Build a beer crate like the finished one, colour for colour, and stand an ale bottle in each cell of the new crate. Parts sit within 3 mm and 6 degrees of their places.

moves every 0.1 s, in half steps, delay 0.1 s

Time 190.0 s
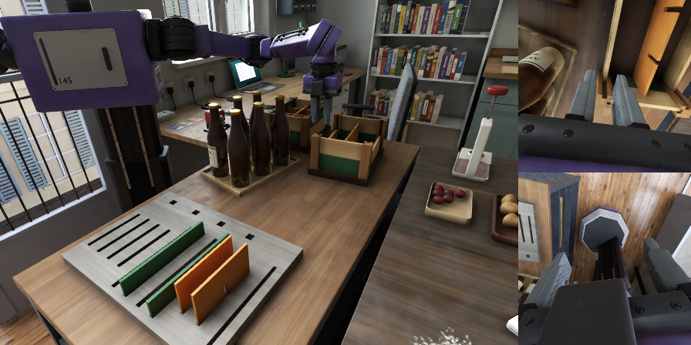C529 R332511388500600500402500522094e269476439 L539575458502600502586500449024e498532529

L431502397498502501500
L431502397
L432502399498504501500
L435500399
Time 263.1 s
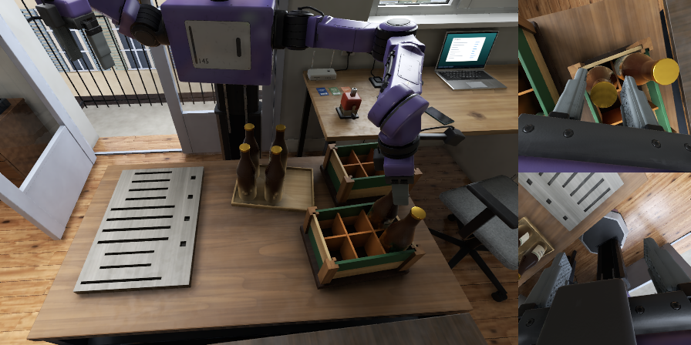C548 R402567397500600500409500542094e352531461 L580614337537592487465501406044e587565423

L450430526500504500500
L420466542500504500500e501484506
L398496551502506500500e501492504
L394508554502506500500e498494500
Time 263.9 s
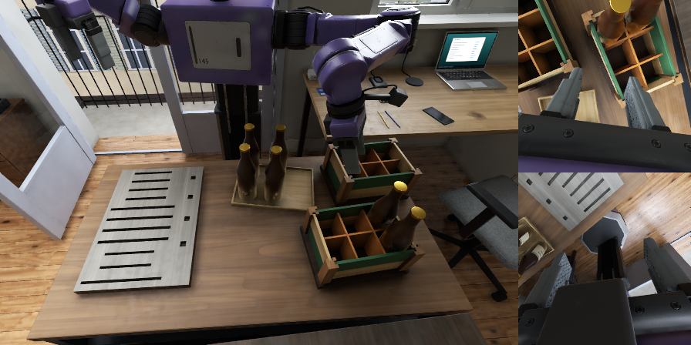C548 R402567397500600500409500542094e352531461 L552603351535592484459501409054e586558424

L392514556502506502500e471484474
L392516556502506502500
L392516554502506502500
L396514553500506502500
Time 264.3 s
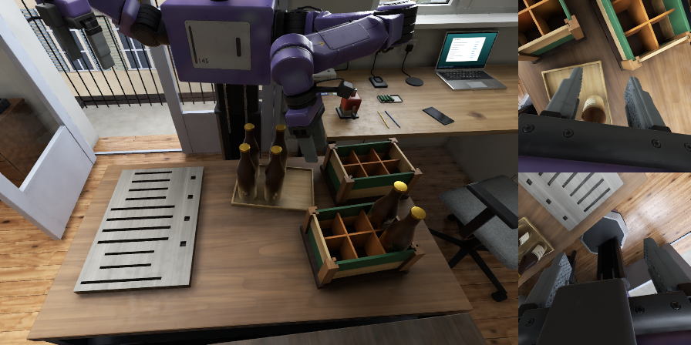C548 R402567397500600500409500542094e352531461 L531605361534592483455501411054e581554420

L415510545500506502500
L437508532e468490480
L465506518
hold
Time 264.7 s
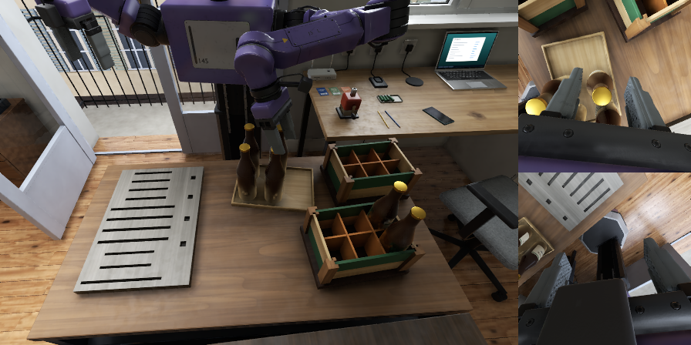C548 R402567397500600500409500542094e352531461 L515607369533592482451500413054e573550415

hold
L502500500
hold
L500502502
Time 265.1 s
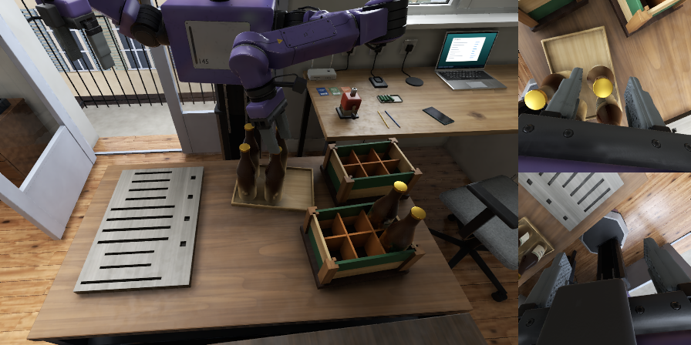C548 R402567397500600500409500542094e352531461 L513608370533593482451500413054e572550414

L500522500
L500546498
L500562498500498500500
L500560500
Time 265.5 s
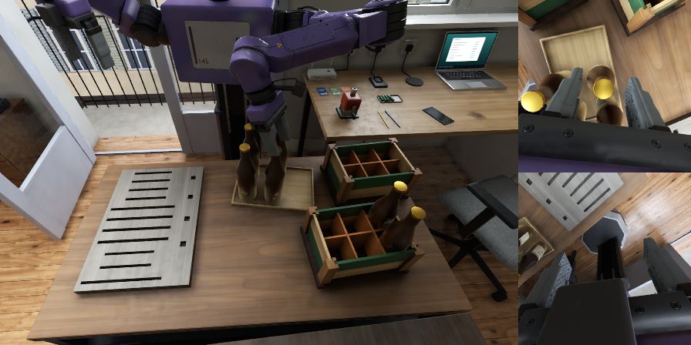C548 R402567397500600500409500542094e352531461 L513611370533593482451500413054e572552413

L500540500e501524492
L500520500
hold
hold
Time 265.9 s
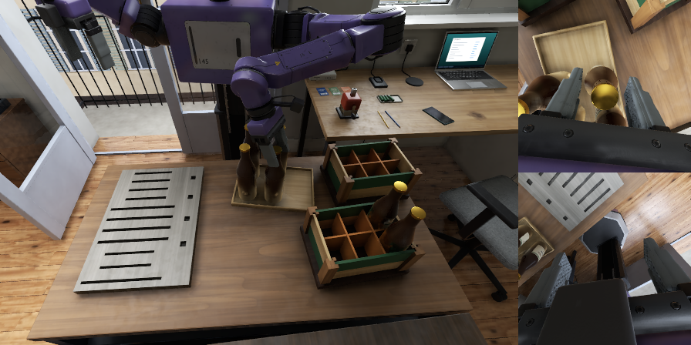C548 R402567397500600500409500542094e352531461 L513620370533593482452500412054e572556411

hold
L500500500500500500460
L500500500500500500460
L500500500500500500460
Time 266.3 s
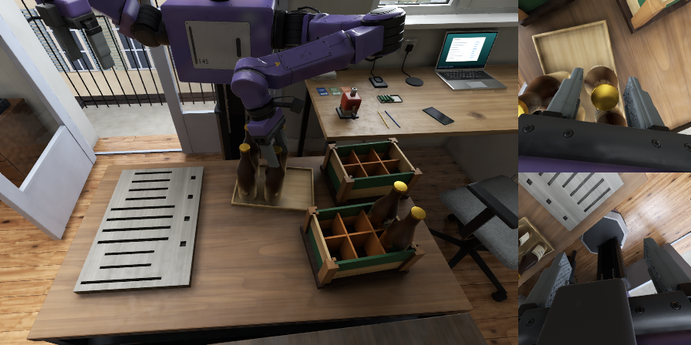C548 R402567397500600500409500542094e352531461 L513620370533593482452500412037e572556411

L500500502500500500472
hold
hold
L500488500
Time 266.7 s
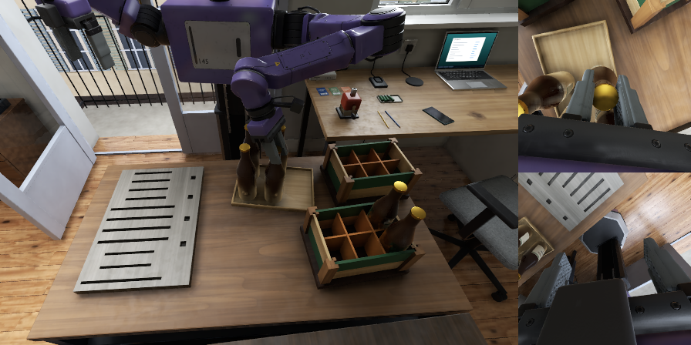C548 R402567397500600500409500542094e352531461 L513620370533593482452500412028e572556411

L500466500
L500432498
L498400500e498454516
L505380495e499448522
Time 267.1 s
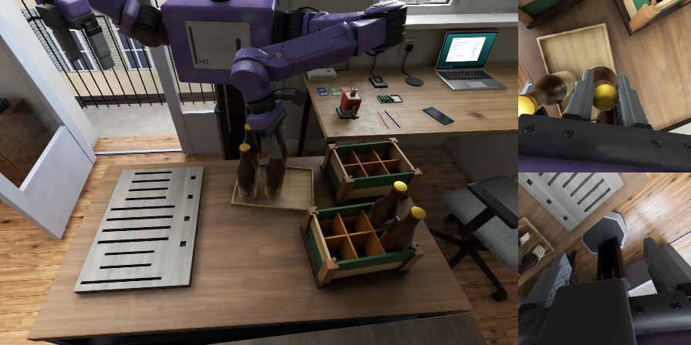C548 R402567396500600500409500542094e352531461 L513613370533593483452501412028e572553412

L517376482498498500500e501452524
L538388461498496500500
L559410439498496500500
L575434421498494500500
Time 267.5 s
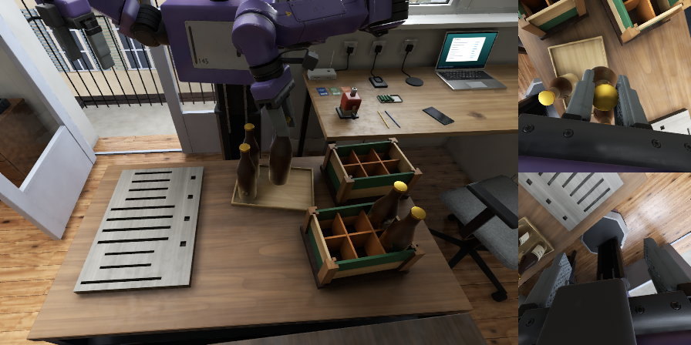C548 R402567397500600500409500542094e352531461 L518591365534593484453501412028e571544416

L586454415498494500500
L588466413498494500500e507522493
L588472413498494500500
L588474413498494500500
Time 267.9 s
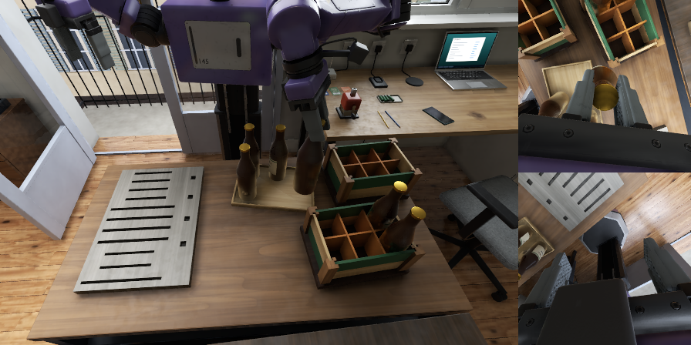C548 R402567397500600500409500542094e352531461 L533583349534593485457501410028e573545417

L589474411498494500500
L587474411498494500500
L587478411500494500500
L586494415500494498500
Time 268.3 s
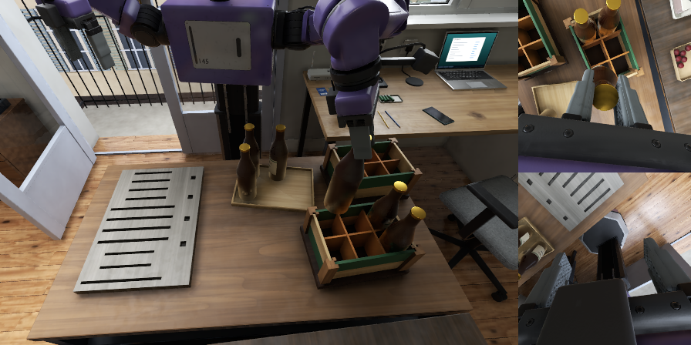C548 R402567397500600500409500542094e352531461 L550579333534593486461500408028e570548413

L582516418e447532457
L565536434498496498500
L542548457
L521542481
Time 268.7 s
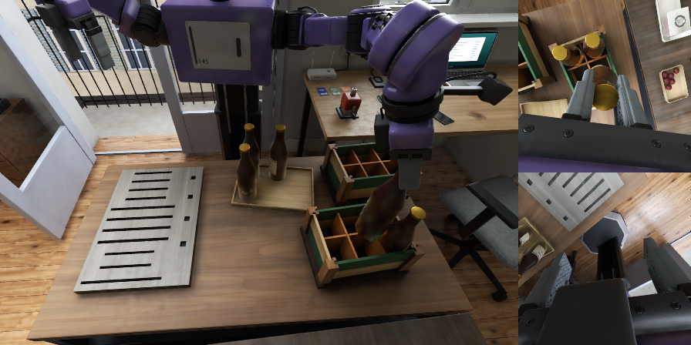C548 R402567397500600500409500542094e352531461 L564583318535593487464501407028e561553406

L507528495
L500512502
hold
hold
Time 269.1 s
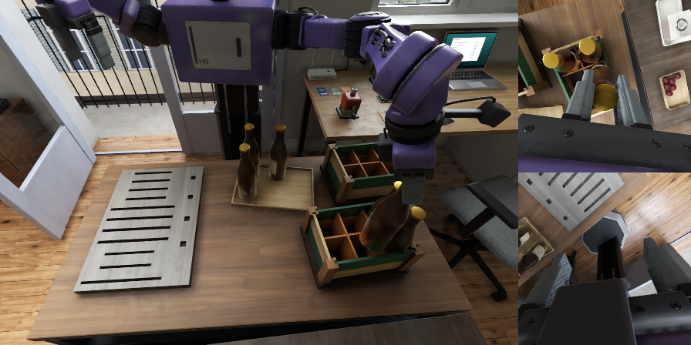C548 R402567397500600500409500542094e352531461 L566588317535593487464501407028e561556405

L498498500
hold
hold
L497504504502498500500
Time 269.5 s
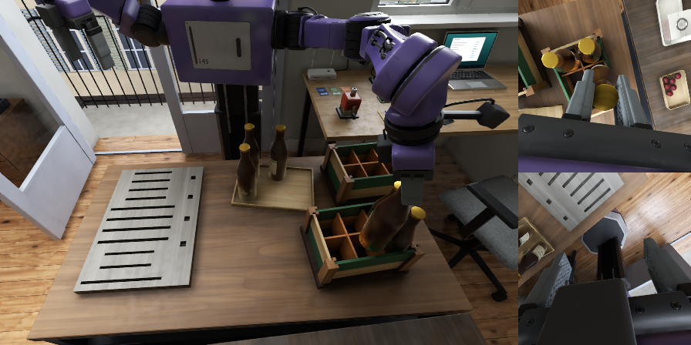C548 R402567397500600500409500542094e352531461 L566589317535593487464501407028e560556405

L497512506
L497516504
L500514502
L500520502
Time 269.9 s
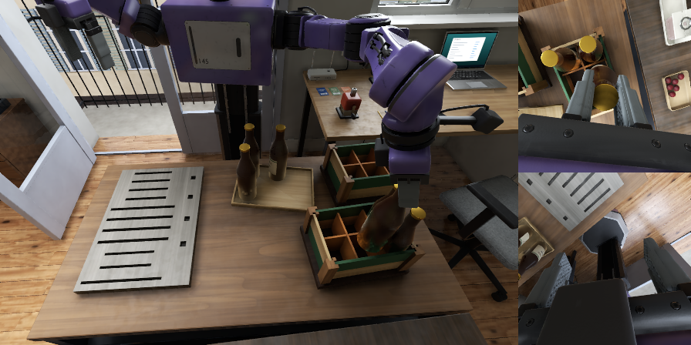C548 R402567397500600500409500542094e352531461 L566591317535593488465502406028e561557405

L499526504
L497532504
L498530502
L500520502
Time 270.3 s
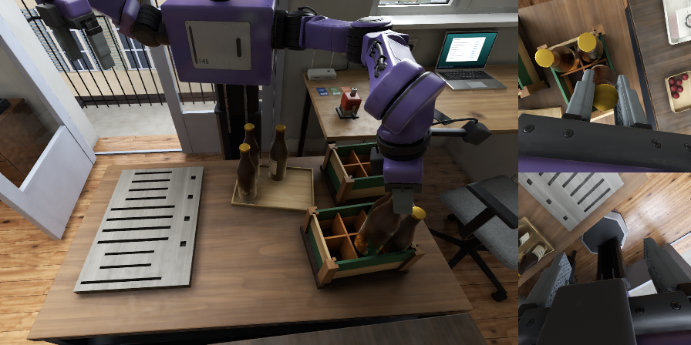C548 R402567397500600500409500542094e352531461 L566597317535593488465501406028e563558405

hold
hold
hold
L498512502
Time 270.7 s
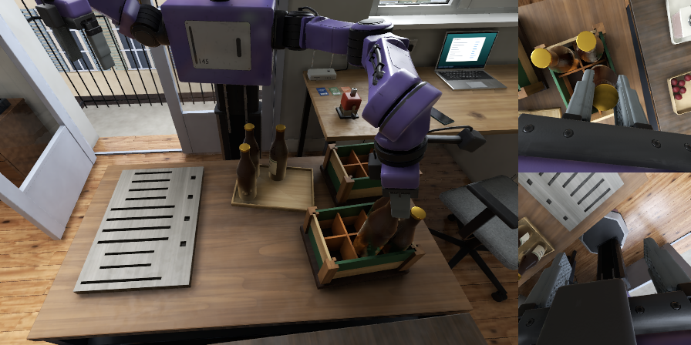C548 R402567397500600500409500542094e352531461 L566599317535593488465502406028e563559405

L498530502
L500552502e510526497
L500562502
L500564502
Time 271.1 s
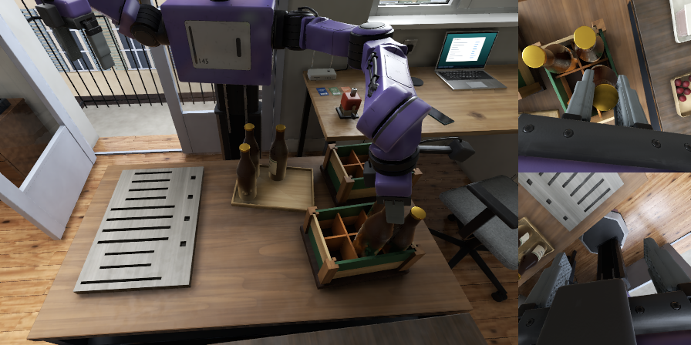C548 R402567397500600500409500542094e352531461 L566606317535593488465501406028e565562405

L498556502
L498536502
L498520502500500500516
hold
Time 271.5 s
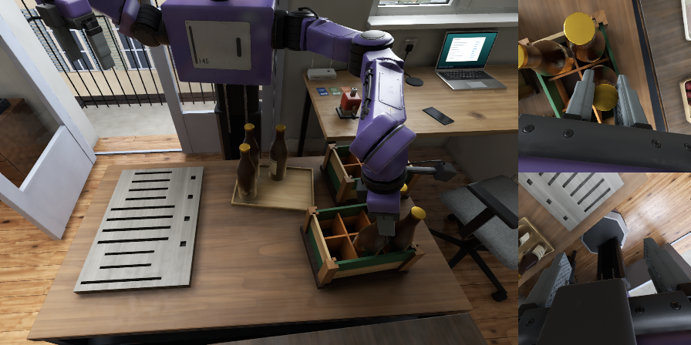C548 R402567397500600500409500542094e352531461 L566616317535593488465502406028e566566405

L500504502
hold
hold
L500500500
